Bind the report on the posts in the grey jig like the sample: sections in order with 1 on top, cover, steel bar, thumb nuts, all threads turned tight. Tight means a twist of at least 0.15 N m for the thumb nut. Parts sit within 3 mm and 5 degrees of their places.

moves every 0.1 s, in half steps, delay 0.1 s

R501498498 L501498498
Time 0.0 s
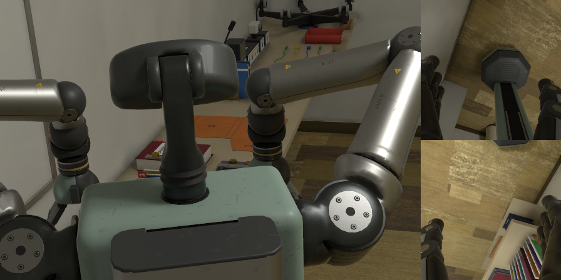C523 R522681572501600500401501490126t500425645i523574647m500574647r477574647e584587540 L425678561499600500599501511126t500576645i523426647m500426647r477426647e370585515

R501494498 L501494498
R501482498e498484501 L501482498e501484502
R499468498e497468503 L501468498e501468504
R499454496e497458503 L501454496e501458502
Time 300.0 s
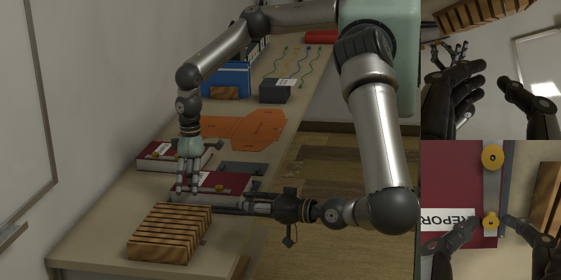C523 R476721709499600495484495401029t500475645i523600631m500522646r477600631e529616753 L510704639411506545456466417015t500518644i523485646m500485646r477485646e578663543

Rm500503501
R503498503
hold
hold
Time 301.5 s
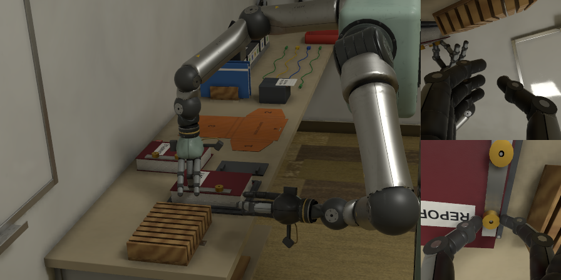C523 R476721710499600495491495401021t500480645i523602629m500519647r477602629e529616753 L510704639411506545456466417015t500518644i523485646m500485646r477485646e578663543

R502498501500530500500t500516493i500497503m500475488r500497503
R501498502500534500500t500527486i500494505m500461476r500495504
R501498502500532500500t500528485i500494505m500459474r500494505
R501498502500530500500t500529484i500494505m500458472r500494505
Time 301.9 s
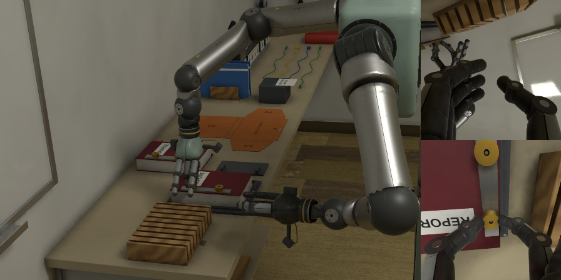C523 R476722709498600495471495404016t500483644i523599632m500516646r477599632e529618753 L510704639411506545456466417015t500518644i523485646m500485646r477485646e578663543

R502496501500528500500i500494505r500494505
R502496501500526500500i500493505r500493505
R502496501500526500500i500493505r500493504
R502496501500526500500i500493504r500493504e502500501
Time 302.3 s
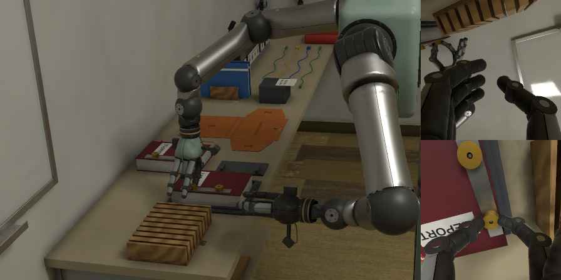C523 R476722709498600496452495412015t500483644i523592638m500516646r477592637e530620754 L510704639411506545456466417015t500518644i523485646m500485646r477485646e578663543

R502496501500526500500i500493504r500493504
R501496502500526500500r500493504
R501496502500526500500i500494503r500493504
R502496501500526500500i500495503r500493503
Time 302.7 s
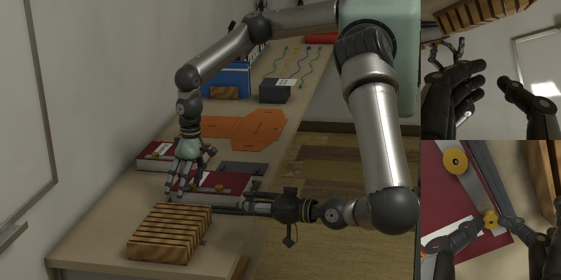C523 R476722710497600496437495423015t500483644i523585642m500516646r477584642e530621754 L510704639411506545456466417015t500518644i523485646m500485646r477485646e578663543

R502496501500526500500
R501496502500520500500i500496502r500497502
R501496502499512502500i500498501
R502496501499510502500
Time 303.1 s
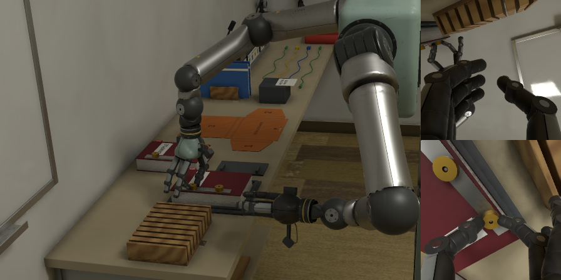C523 R476722710496600497426495433015t500483644i523580645m500516646r477579645e531622755 L510704639411506545456466417015t500518644i523485646m500485646r477485646e578663543

R502496501500510500500
R502496501500510500500
R502496501500508500500
hold
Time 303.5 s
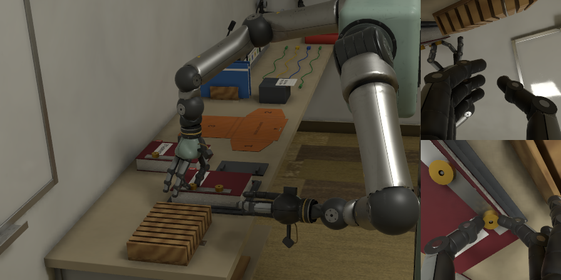C523 R476722709496600497421495438015t500483644i523579645m500516646r477578645e531623755 L510704639411506545456466417015t500518644i523485646m500485646r477485646e578663543

hold
R501496502500494500500t500515494m500476489
R501496502500486500500t500501500m500499500
R502496501500476500500t500499500m500501500
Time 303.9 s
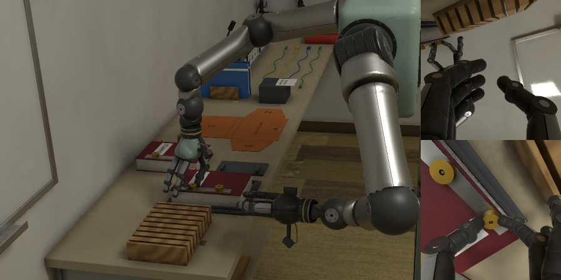C523 R476722710496600497423495436016t500483644i523579645m500516646r477578645e531623755 L510704639411506545456466417015t500518644i523485646m500485646r477485646e578663543

R502496501500466500500m500499500
R502498501500448500500m500499499e494482492
R502498501500432500500t500501499m500499499
R501498502499426502500t500498499m500502499
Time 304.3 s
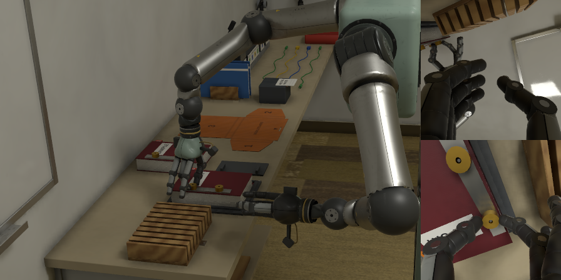C523 R475721710497600496447495415021t500480645i523579645m500518646r477578645e530620754 L510704639411506545456466417015t500518644i523485646m500485646r477485646e578663543

R502500501499424502500m500502499
R502498501500424500500
R502498501500430500500i500502499m500501500r500502499
R501498502499456502500t500499501i500512493m500501501r500513493
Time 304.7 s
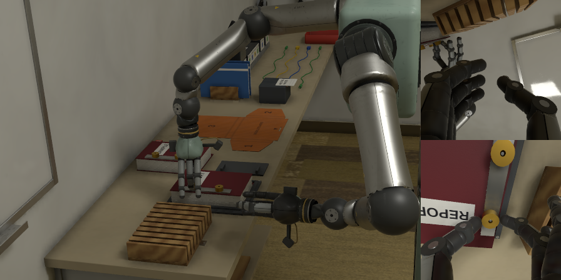C523 R475721709500600495501495400024t500479644i523579645m500520645r477578645e529617752 L510704639411506545456466417015t500518644i523485646m500485646r477485646e578663543

R504498501t500499501i500517489m500501501r500514492
R504498501500498500500t500498501i500517489m500501501r500514492
Ri500513491r500511492
Ri500508494r500510492
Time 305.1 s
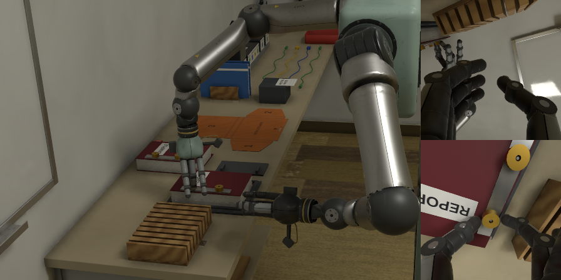C523 R475721710501600495514495401027t500477644i523596635m500521646r477592638e528615751 L510704639411506545456466417015t500518644i523485646m500485646r477485646e578663543

Rt500501500i500505496m500498500r500509492
R502500501t500504500m500495500r500506495
hold
Rt500504500m500495500
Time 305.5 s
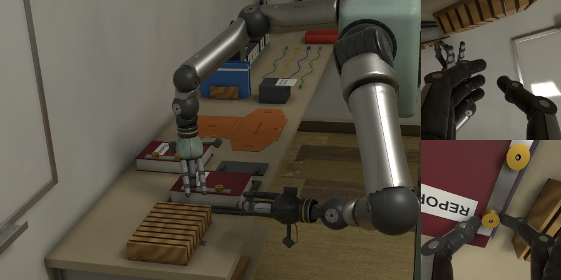C523 R475721709501600495514495401023t500478645i523601631m500519647r477602629e528615751 L510704639411506545456466417015t500518644i523485646m500485646r477485646e578663543

Rt500504500m500499500
Rt500505498i500501499m500490496
Rt500517493i500498501m500473487r500497503
Rt500527486i500495504m500459474r500494505
Rt500529484i500493506m500457471r500493506
Rt500529484i500494504r500494505
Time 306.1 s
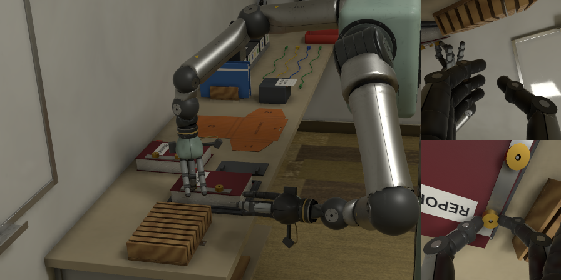C523 R475722709501600495514495401017t500482644i523597634m500516646r477600631e528615751 L510704639411506545456466417015t500518644i523485646m500485646r477485646e578663543

R504498501500502500500i500496503r500494505
R504498501500516500500i500497502r500493505e499496498
R504496501500528500500t500528485i500495503
R504496501500532500500i500497502r500496503
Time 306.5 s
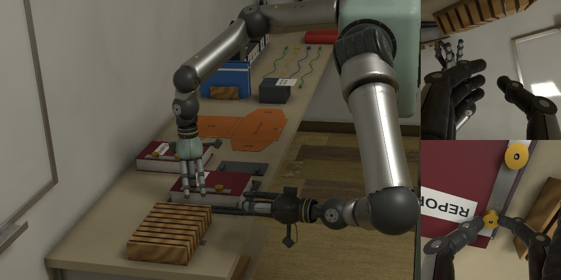C523 R475722709501600495508495400016t500483643i523591638m500516646r477593637e528615751 L510704639411506545456466417015t500518644i523485646m500485646r477485646e578663543

R504498501500534500500i500497502r500496502
R502498501500532500500i500497502
R502496501500528500500
R502496501500526500500i500499500m500458472r500496502
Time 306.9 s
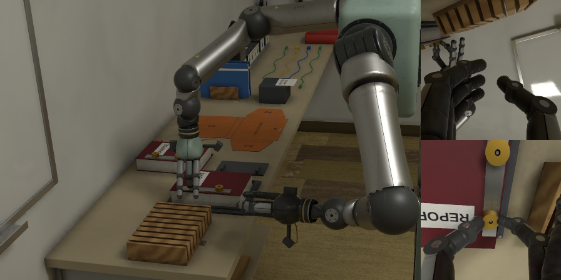C523 R475722709499600495485495401015t500483643i523587641m500515646r477587641e529617752 L510704639411506545456466417015t500518644i523485646m500485646r477485646e578663543

R502498501500524500500r500495503
R502498501500520500500i500499500r500494503
R502496501500514500500i500497502
R502496501500510500500i500495502
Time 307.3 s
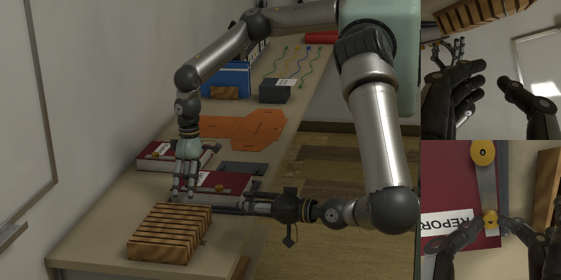C523 R475722709499600495469495405015t500482644i523585642m500515646r477583643e529618753 L510704639411506545456466417015t500518644i523485646m500485646r477485646e578663543

R502498501500510500500r500498501
R502498501499510502500
R502496501499510502500i500497501r500498501
R502496501500510500500
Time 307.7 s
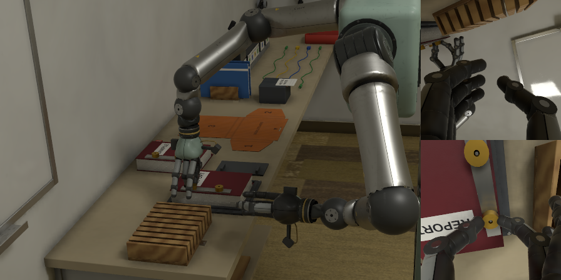C523 R475722709498600495462495407015t500482644i523580644m500515646r477579645e530619753 L510704639411506545456466417015t500518644i523485646m500485646r477485646e578663543

R502498501500510500500
R502498501500510500500
R504496501500510500500
R504498501500510500500
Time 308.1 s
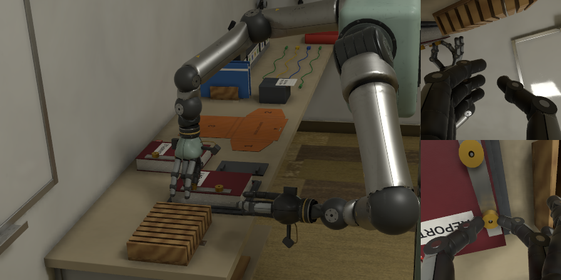C523 R475722709498600495457495410015t500483644i523578645m500515646r477578645e530619754 L510704639411506545456466417015t500518644i523485646m500485646r477485646e578663543

R502498501500510500500
R502496501500516500500
R502498501500522500500
R504498501500520500500
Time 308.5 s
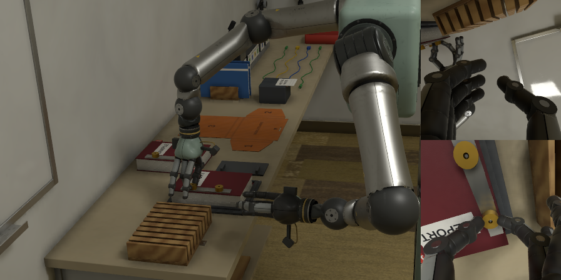C523 R475722709497600496450495414015t500482644i523578645m500515646r477578645e530620754 L510704639411506545456466417015t500518644i523485646m500485646r477485646e578663543

R504496501500514500500
R502498501500498500500
hold
hold
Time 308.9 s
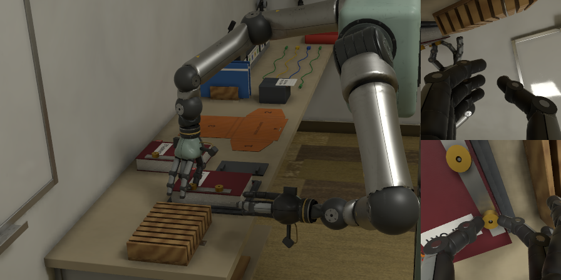C523 R475722709497600496443495418016t500482644i523578645m500516646r477578645e530621754 L510704639411506545456466417015t500518644i523485646m500485646r477485646e578663543

hold
hold
R502498501500508500500
R502496501500514500500
R502496501500514500500
